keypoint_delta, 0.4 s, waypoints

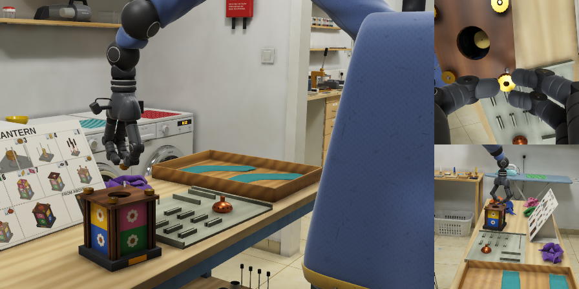R -219 298 1277, 0 100 -1, -57 0 82, 11, tips 0 -20 159, 15 14 160, -15 13 161. Camera 506, 0 19 98, 100 -2 0

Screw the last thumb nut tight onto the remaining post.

R494504498505500516517500499t500505497i500496498m500496497
